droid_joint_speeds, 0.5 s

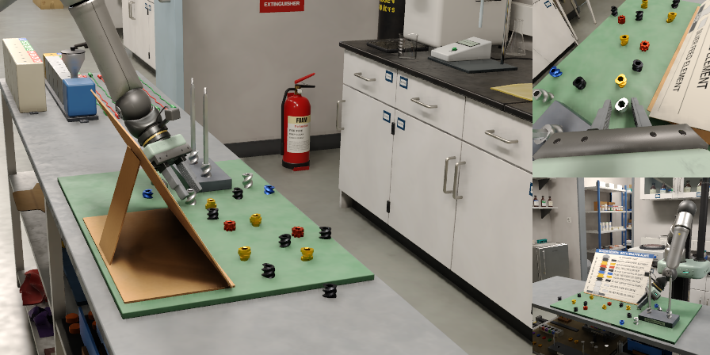R joints -29 55 -16 108 -78 29 -30, 587 7 41, 39 -56 -73, -82 -57 0, 35. Torso joints 587. Base. Camera 97 -1693 661, 35 88 -32, 93 -36 1

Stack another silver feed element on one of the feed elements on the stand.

[0.00, 0.04, 0.00, -0.02, -0.01, -0.01, 0.03, 1.00, 0.000, 0.000, 0.000, 0.000]
